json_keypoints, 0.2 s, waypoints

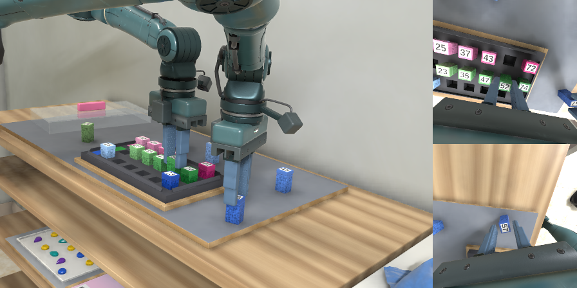R 477 -188 62, 0 0 -100, -82 -57 0, 34. L 448 -16 66, 0 0 -100, 25 -97 0, 24. Base. Camera 83 -792 358, 48 83 -29, 87 -49 6
{"right": {"points": [476.6, -188.6, 181.7, 498.6, -173.1, 61.8, 454.7, -203.8, 61.7]}, "left": {"points": [447.7, -16.3, 185.6, 453.7, -37.2, 65.6, 442.7, 4.9, 65.6]}, "base": [0.0, 0.0, 0.000]}

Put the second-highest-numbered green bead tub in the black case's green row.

{"right": {"points": [476.4, -188.6, 176.7, 498.6, -173.0, 56.8, 454.7, -203.8, 56.7]}, "left": {"points": [447.6, -16.2, 179.6, 452.4, -32.4, 59.6, 443.9, 0.1, 59.6]}}
